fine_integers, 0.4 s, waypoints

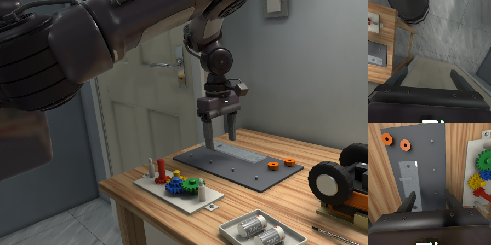R 567 -140 67, -1 0 -100, -98 18 1, 72. L 555 307 292, 0 0 -100, 0 100 0, 110. Base. Camera -135 -656 373, 71 65 -28, 65 -75 -9
56744,-14006,6681,20149,-24052,-101,7239,55460,30709,29207,-21,-31405,-3,11000,0,0,0

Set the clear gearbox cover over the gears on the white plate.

62792,-12748,4881,19703,-24424,-10,7239,55460,30709,29207,-15,-31409,-3,11000,25,18,0
